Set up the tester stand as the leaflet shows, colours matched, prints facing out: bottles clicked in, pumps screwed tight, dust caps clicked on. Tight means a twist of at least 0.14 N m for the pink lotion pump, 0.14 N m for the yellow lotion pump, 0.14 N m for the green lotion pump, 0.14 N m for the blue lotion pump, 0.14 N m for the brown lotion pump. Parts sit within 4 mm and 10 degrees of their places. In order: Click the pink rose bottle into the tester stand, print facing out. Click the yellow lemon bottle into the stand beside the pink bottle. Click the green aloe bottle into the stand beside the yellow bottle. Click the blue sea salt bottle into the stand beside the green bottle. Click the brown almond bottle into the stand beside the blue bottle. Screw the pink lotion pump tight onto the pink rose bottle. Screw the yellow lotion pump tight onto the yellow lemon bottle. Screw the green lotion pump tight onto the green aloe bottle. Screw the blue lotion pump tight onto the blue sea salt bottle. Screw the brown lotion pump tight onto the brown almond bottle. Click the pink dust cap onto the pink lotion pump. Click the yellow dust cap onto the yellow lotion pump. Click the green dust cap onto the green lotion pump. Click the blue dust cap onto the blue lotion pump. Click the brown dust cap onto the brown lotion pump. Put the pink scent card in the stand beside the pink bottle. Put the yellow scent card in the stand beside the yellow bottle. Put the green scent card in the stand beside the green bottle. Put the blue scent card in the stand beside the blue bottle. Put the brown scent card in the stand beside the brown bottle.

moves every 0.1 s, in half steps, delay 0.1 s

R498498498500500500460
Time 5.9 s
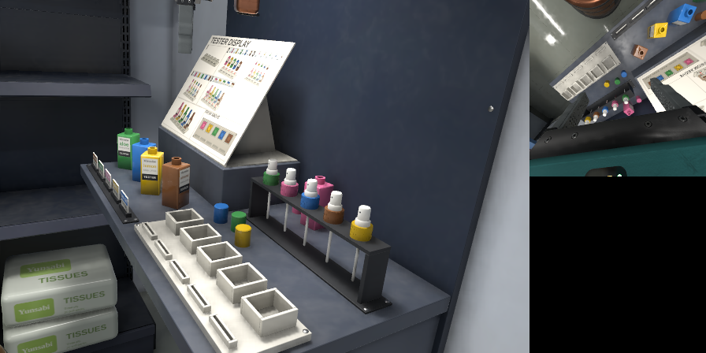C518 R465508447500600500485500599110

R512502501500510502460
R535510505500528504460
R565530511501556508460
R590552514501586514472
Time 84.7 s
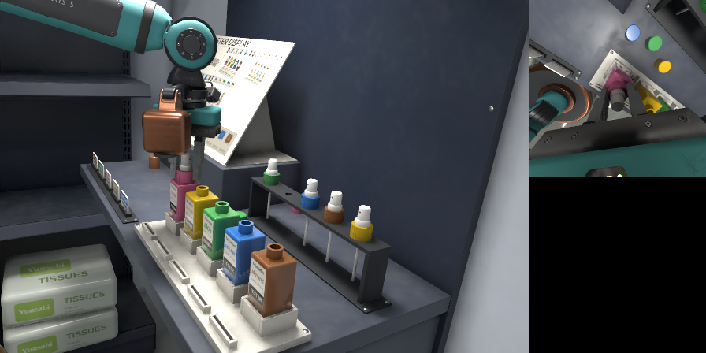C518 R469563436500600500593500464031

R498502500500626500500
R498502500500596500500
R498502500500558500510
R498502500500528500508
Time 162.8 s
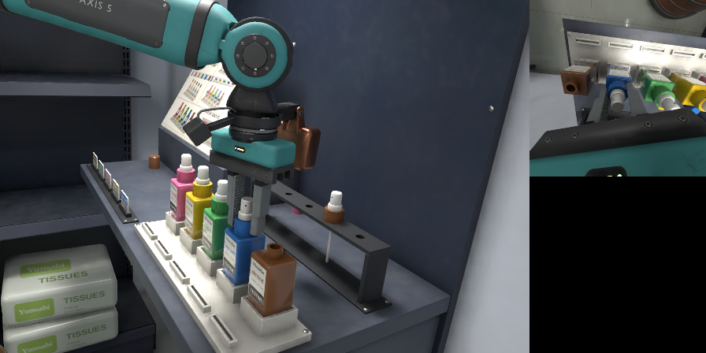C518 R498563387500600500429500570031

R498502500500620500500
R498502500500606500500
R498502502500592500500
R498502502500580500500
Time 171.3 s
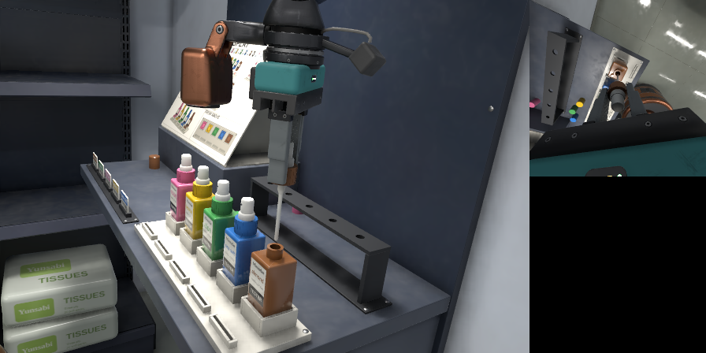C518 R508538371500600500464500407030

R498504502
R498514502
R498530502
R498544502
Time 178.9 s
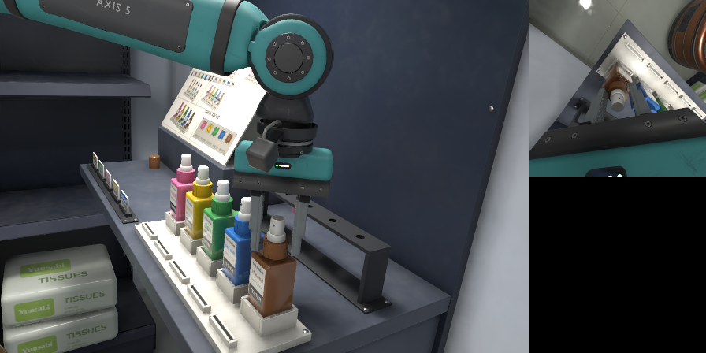C518 R508562371501600500400501500039

R498496502500368502500
R498496502500368500500
R498498502500374500500
R498498502500406500500
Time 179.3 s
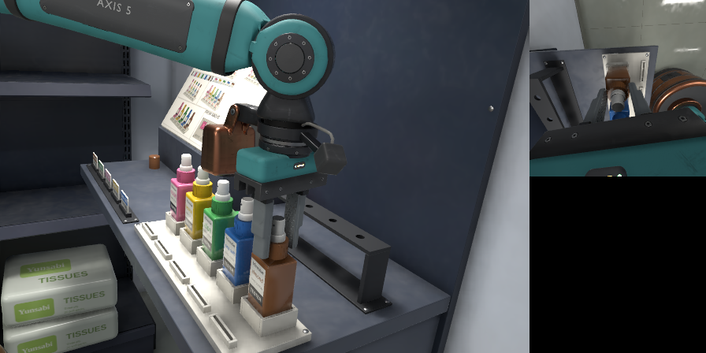C518 R508562371500600500432500426039

R498498502500444500496
hold
R496496500498494500496
hold
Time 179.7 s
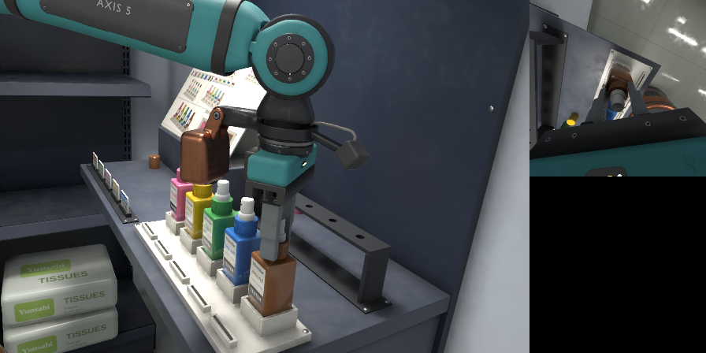C518 R508562371500600500461500408031

R498496502500500500496
hold
R498496502500500500496
R498496502500500500505
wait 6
R498498504500546500500
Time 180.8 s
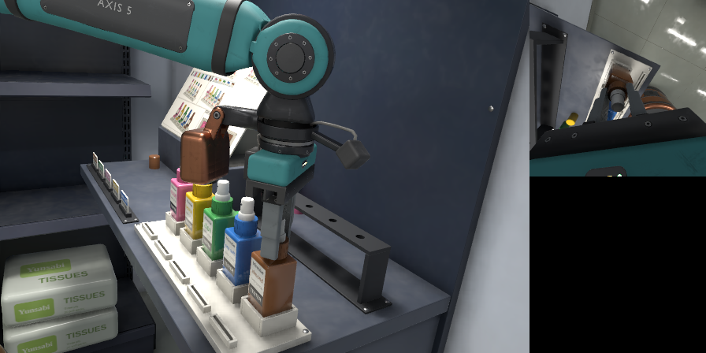C518 R508562371500600500461500408030

R498500504500592500500
R498500504500624500500
R498500502500630500500
R498500502502632500500
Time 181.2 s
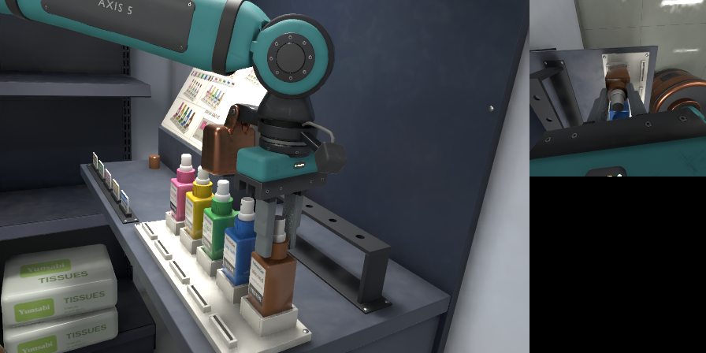C518 R508562371500600499419499441030

R496500502502632500500
R496500502500632498500
R496500502500632498500
R498500502500632500500
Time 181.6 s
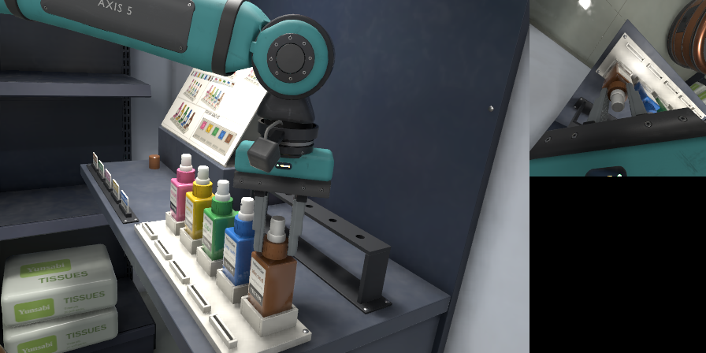C518 R508562371500600499405500530030

R498500502502632500500
R498500502502632500500
R496500502500632500500
R498500502500632500500
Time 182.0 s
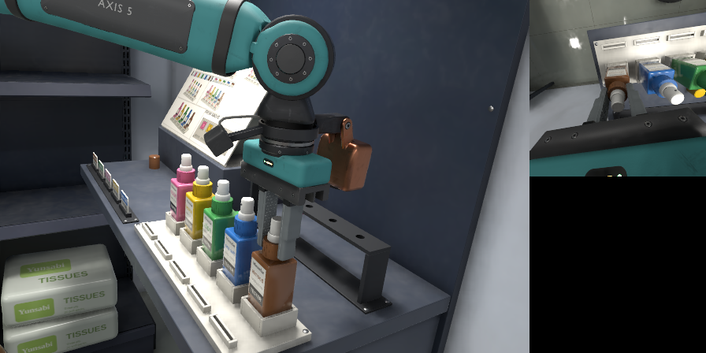C518 R508563371500600500448500586030

R498500502500632500500
R498500502500632500500
R498500502500632500500
R498500502500632500500
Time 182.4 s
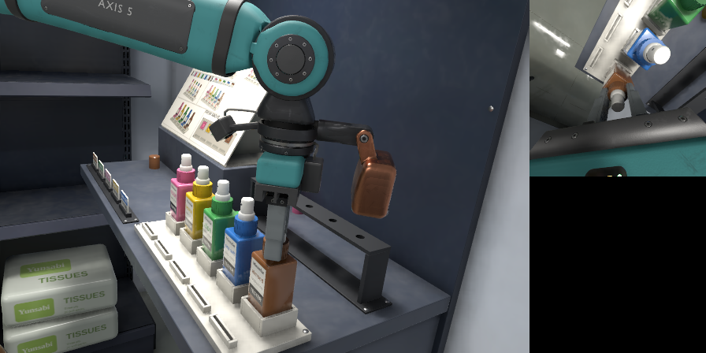C518 R508563371500600500528500596030

R498500502500632500500
R498500502500632500500
R498500502500632500500
R498500502500632500500
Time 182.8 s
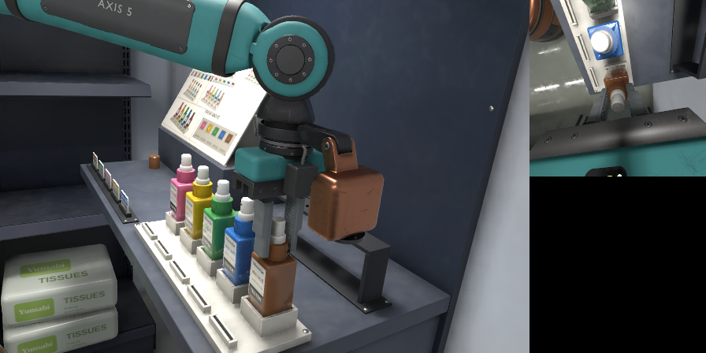C518 R508563371500600500590500545030

R498500502500630500500
R498500502500630500500
R498500502500632500500
R498500502500632500500
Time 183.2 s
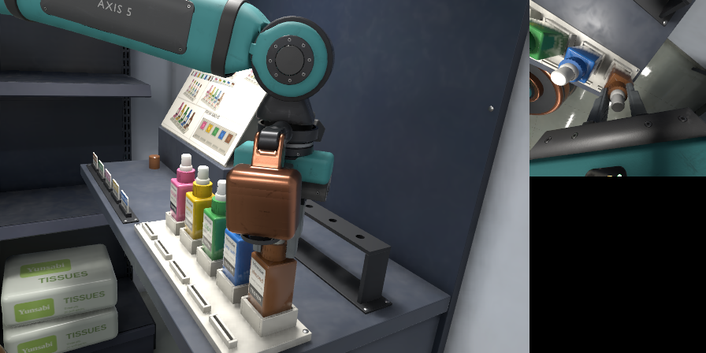C518 R508563371500600500594500465030

R498500502500632500500
R498500502500632500500
R498500502500626500500
R498500502500596500500
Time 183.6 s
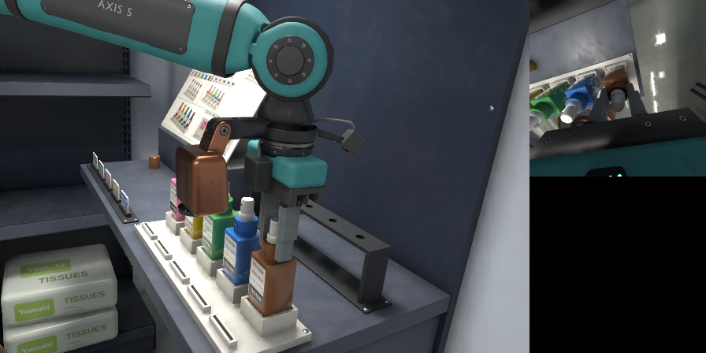C518 R508563371500600500538500407030

R498500502502558500510
R498500502502526500508
hold
hold
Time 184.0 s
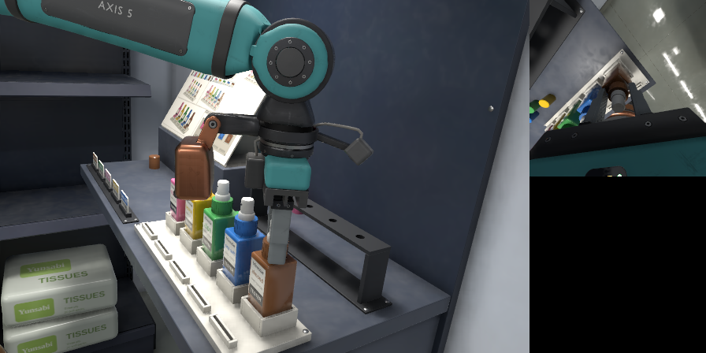C518 R508563371500600500503500400038

R496496502500494500500
R496494502500462500500
R498494502500426500500
R498494500500400498500
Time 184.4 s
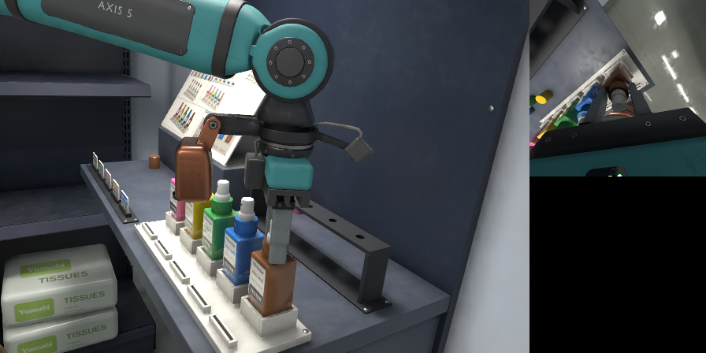C518 R508563371500600501515501401038

R498496500500392498500
R498496500500392498500
R498496502498392500500
R498496502498392500500
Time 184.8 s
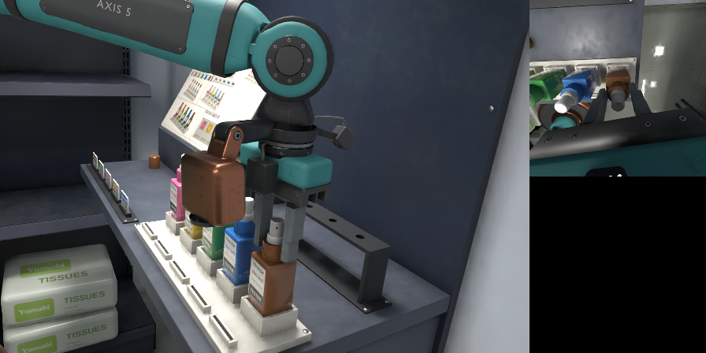C518 R508563371500600501573501432038

R498496502500396500500
R496498502500422498500
R498498500500452498496
hold
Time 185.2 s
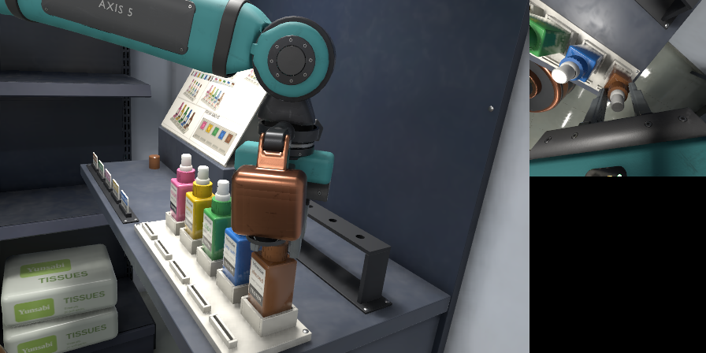C518 R508563371500600500598500483038

R498496502500494500496
hold
R498498502500500500496
hold
R498498502500508500496
R498500502500542500505
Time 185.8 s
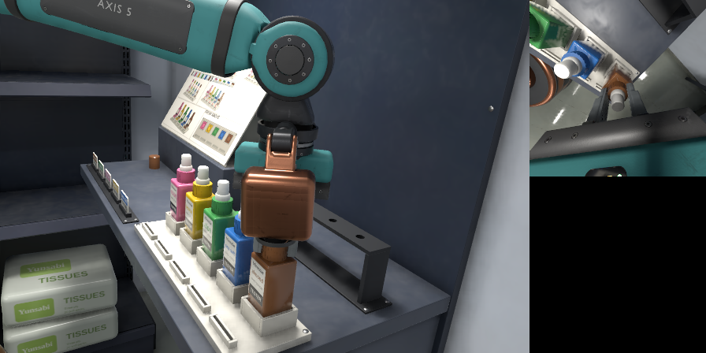C518 R508563371500600500599500488031

R498502502500580500500
R498502502500608500500
R498502502500616500500
R498502502500612500500
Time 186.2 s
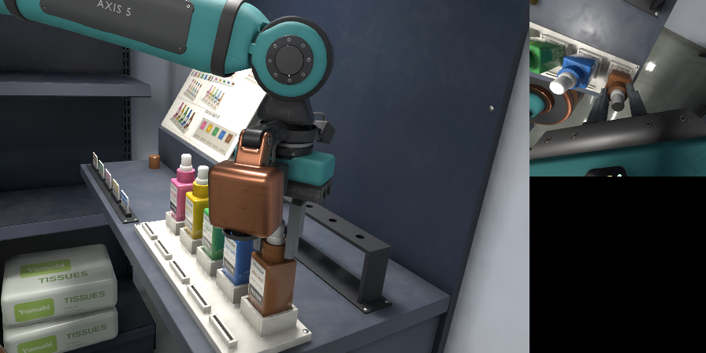C518 R508563371500600500587500450031

R496502502500602500500
R496502502500590500500
R496502502500580502500
R498502502500568502500
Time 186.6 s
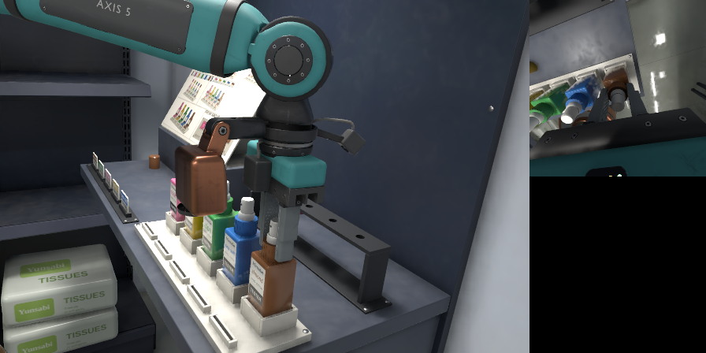C518 R508563371501600500534499406031

R498500502502556500500
R498500502502538500500
hold
R496500502500508500500
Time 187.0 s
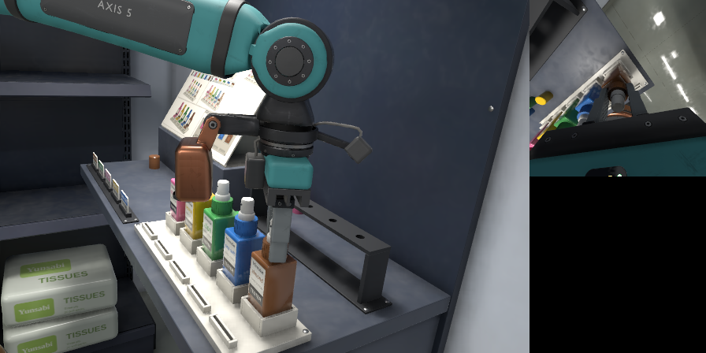C518 R508563371500600500506500400031

hold
hold
R498496502500500500500
hold
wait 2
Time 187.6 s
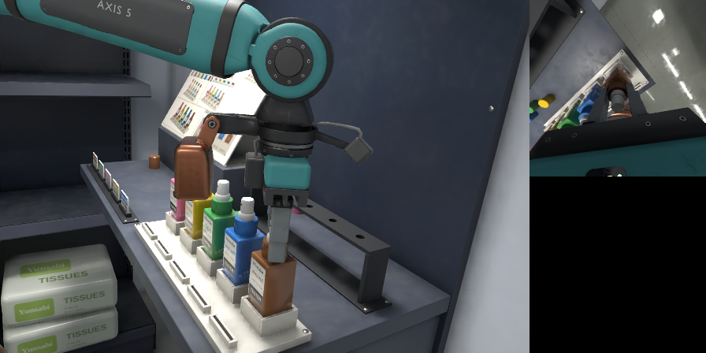C518 R508563371500600500504500400031

R498498502500500500515
hold
hold
R498496500
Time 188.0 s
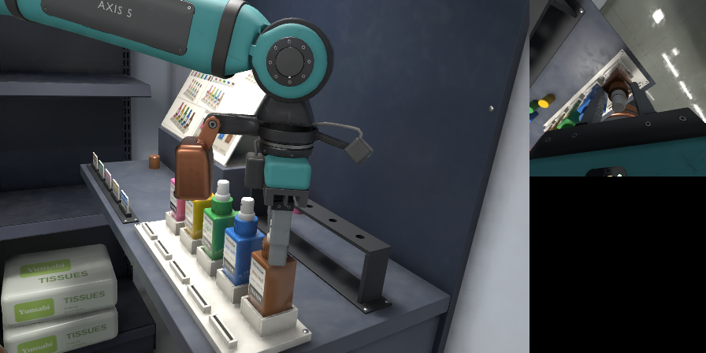C518 R508563371500600500504500400046

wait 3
R496474502500502500500
R497448506500500500500
R500418520500484500500
R507408538500462500500
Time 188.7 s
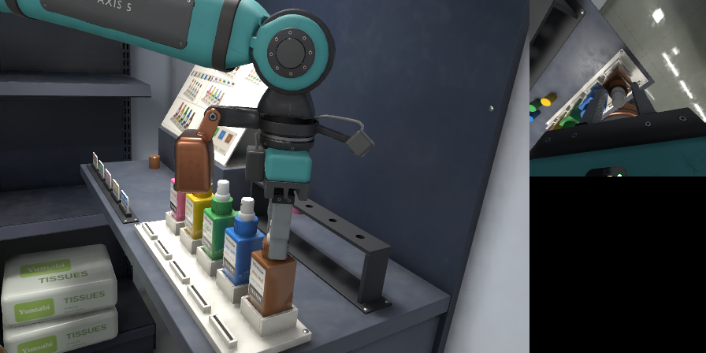C518 R508560371500600500503500400046

R516428567500430500500
R522460594500404500530
R528490612500386500500
R528504620500382500500
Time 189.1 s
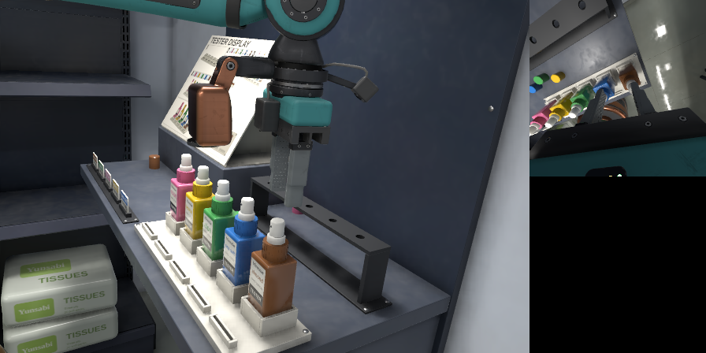C518 R511547381500600500539500408054

R530512620500382500500
R532516620502386500500
R534520618502390498500
R534524618502396498500
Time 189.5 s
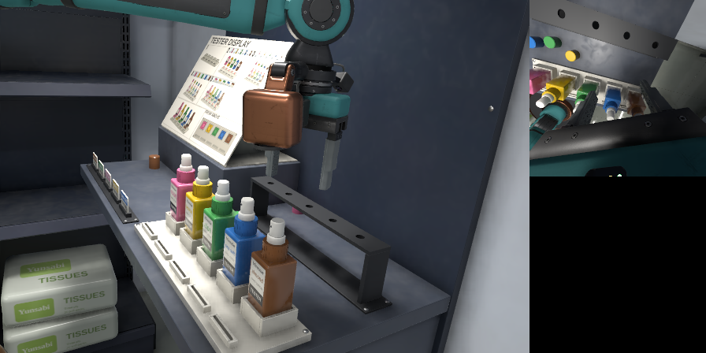C518 R517549402499600500591500458076

R534526618502402496500
R536528617503410494500
R538530617505422488500
R534532616505436486500
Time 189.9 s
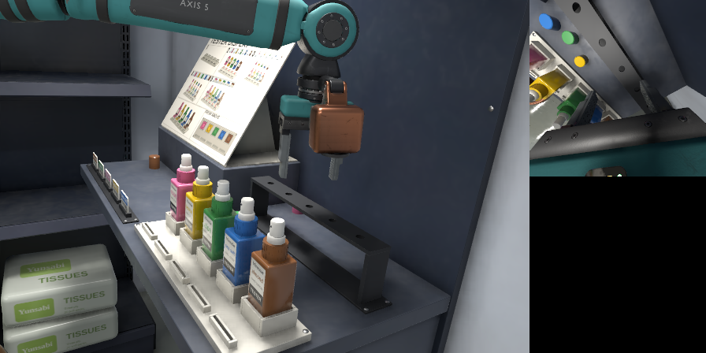C518 R524554423501600500598499519076

R528534616505456486500
R520534613505472490500
R508528594
R498520572
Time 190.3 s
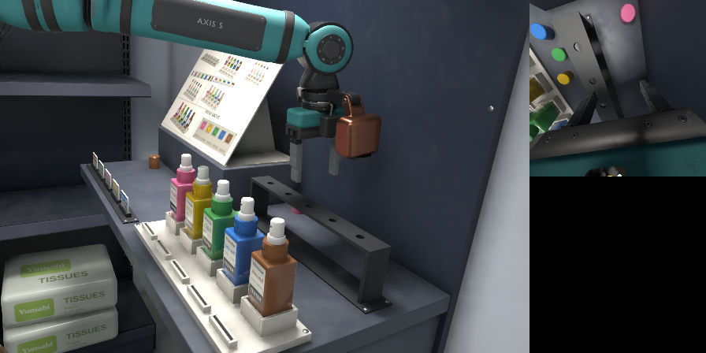C518 R529560444507600504586492550076

R489514557502500498500
R482512554
R476512554
R475512556
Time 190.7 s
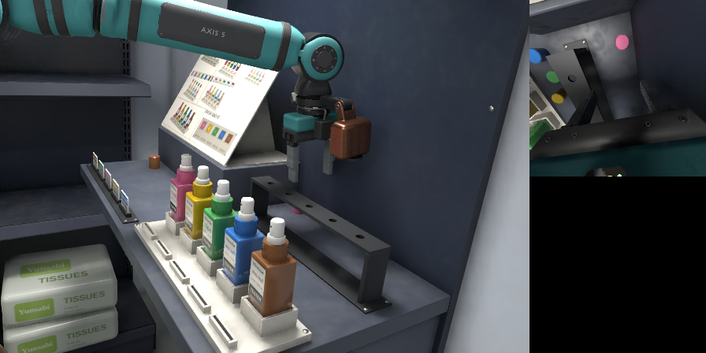C518 R528564456509600505585490552076

R473512555
R472512553
R474512544
R479512536
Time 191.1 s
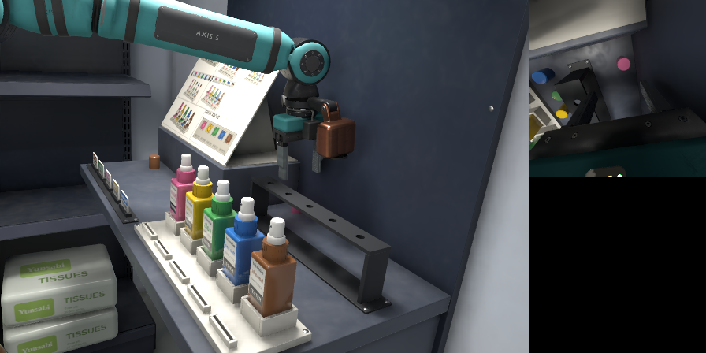C518 R523567468509599505585490551076

R486508521
hold
hold
hold
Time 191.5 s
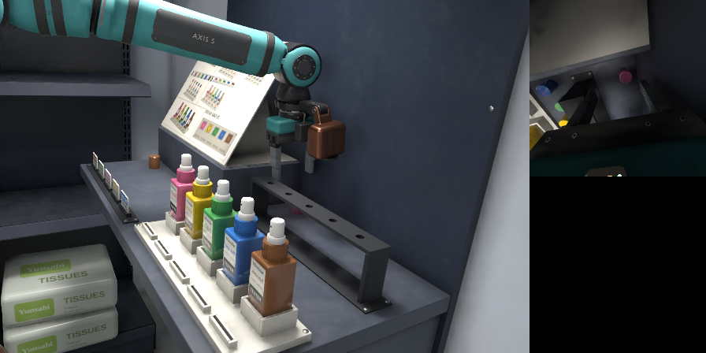C518 R521569471509599505585490551076

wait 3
R500498496
hold
hold
R498496498
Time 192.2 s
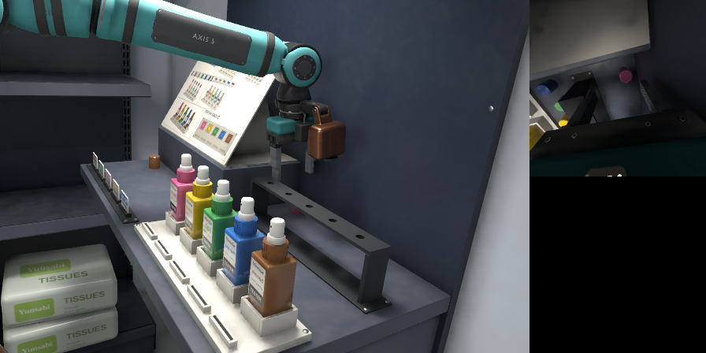C518 R521569471509599505585490552076

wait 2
R500514498
R500532500
R502546500
R502550502
R502552500
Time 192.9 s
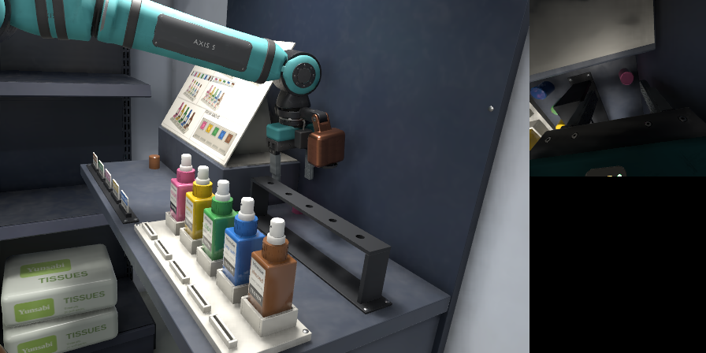C518 R522575471509599505585490552076

R502552502
R502548502
R502540502
R500524500
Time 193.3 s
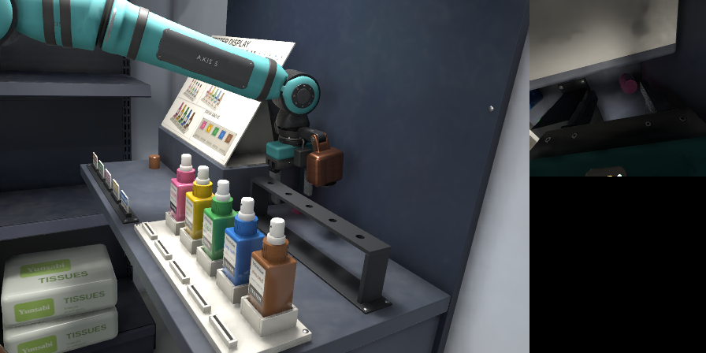C518 R522583472509599505585490552076

hold
hold
hold
R500498498500500500460
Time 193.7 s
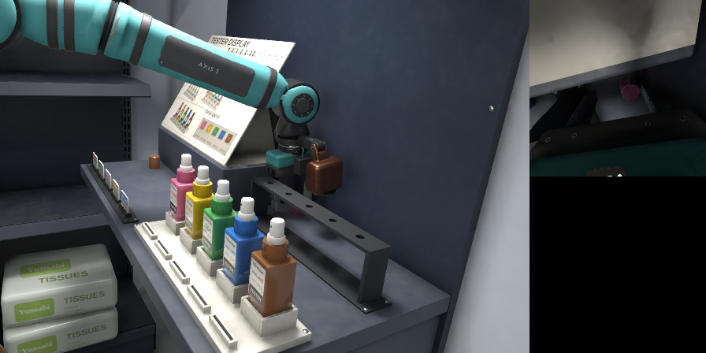C518 R523587472509599505585490552076

R500498498500500500460
R498498498500500500460
R498496498500500500460
R498496498500500500468
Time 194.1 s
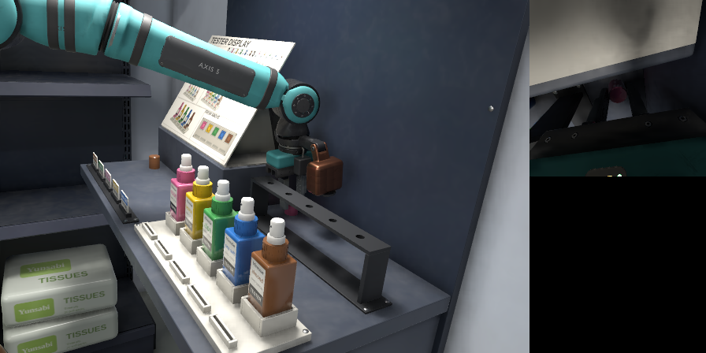C518 R523587472509599505585490552029

hold
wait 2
R499474492
R502448480
R511418459
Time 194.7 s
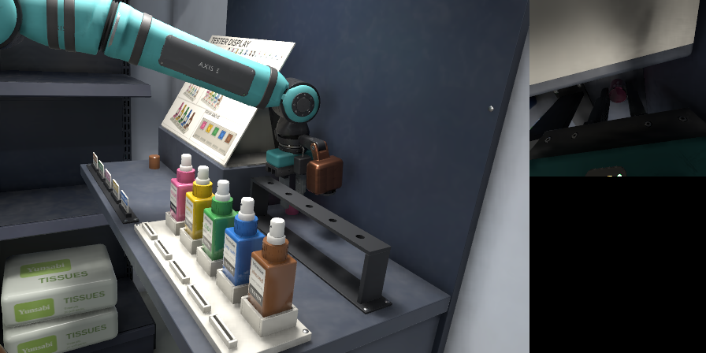C518 R523586472508600505585490552029

R519406438
R525404422
R521406414
R501408414
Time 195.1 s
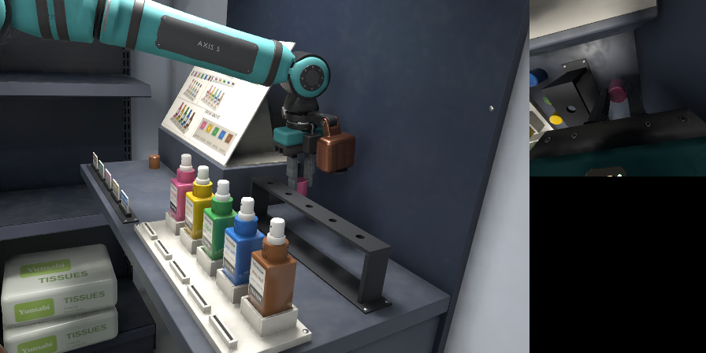C518 R526569460509599505585490551029

R473408418496500502500
R440412429495500508500
R415422439491500513500
R396436453491500513500
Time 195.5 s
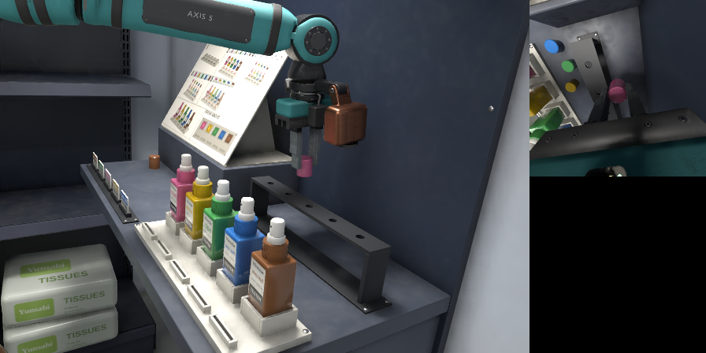C518 R523555448507600504585492552029

R384446462493500511500
R379454470
R376464476
R372474481
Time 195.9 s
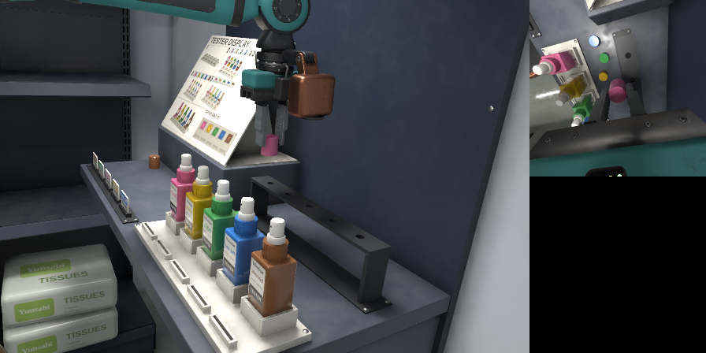C518 R501544440501600500586499552029

R372482483
R374494485
R385506488
R413518493
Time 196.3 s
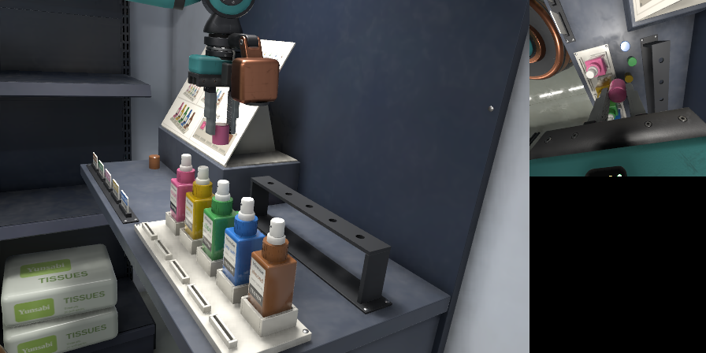C518 R481541437501600500586499552029

R446526497
R476522498
hold
R496500498
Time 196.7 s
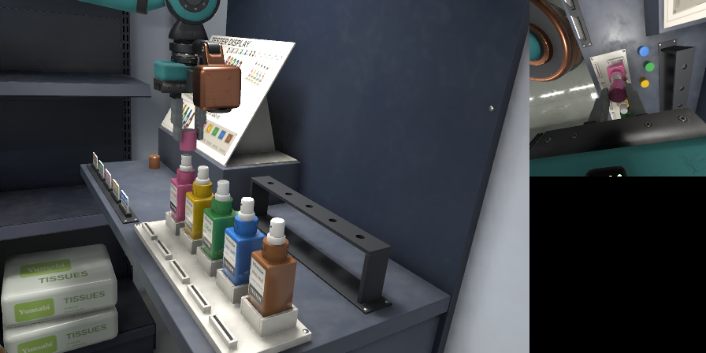C518 R469546436500600500586500552029

hold
hold
R498504500
R498510500
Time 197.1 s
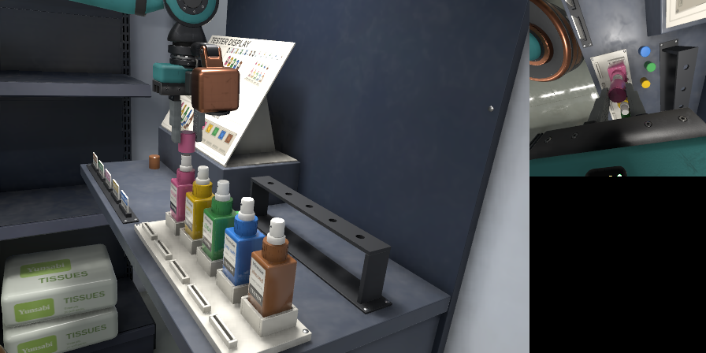C518 R469546436500600500586500552029

R498520500
R498524498
R498526498
R498526498
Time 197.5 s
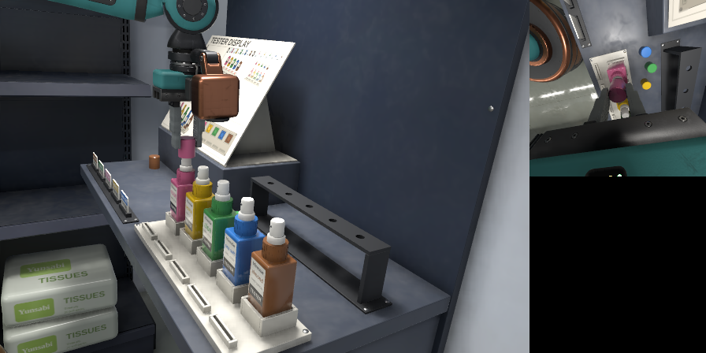C518 R469549436500600500586500552029

R498522500
R498520500
R498516500
R498514500
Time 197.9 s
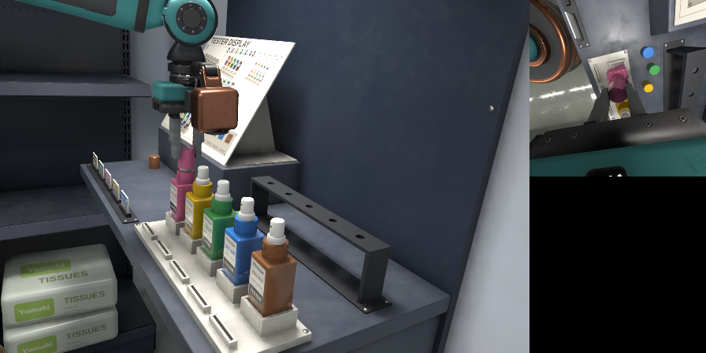C518 R469554436500600500586500552029

R498510500
R500512500
R500506500
R498502500
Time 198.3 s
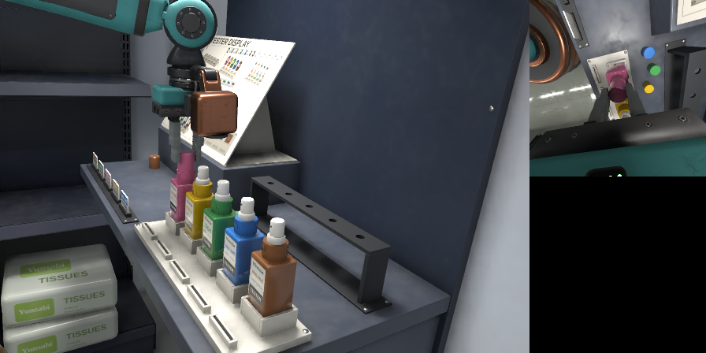C518 R469555436500600500586500552029

R498500500
hold
hold
R498498500
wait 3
R498498500500500500514
hold
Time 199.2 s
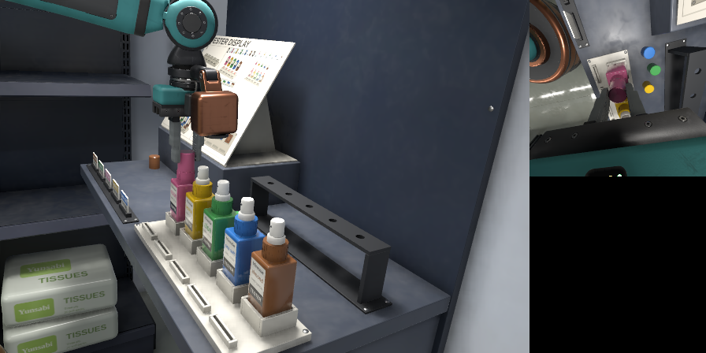C518 R469555436500600500586500552031

hold
hold
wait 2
R498470498500496500500
R504446498500488500500
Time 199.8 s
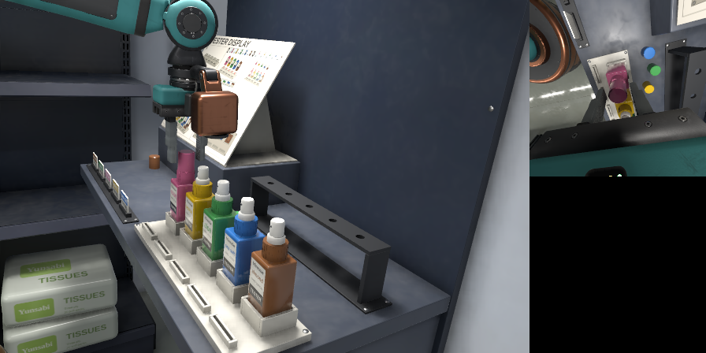C518 R469555436500600500586500552043

R530430493500462500500
R559444487500434500500
R585500481500408500500
R594560478500392500500
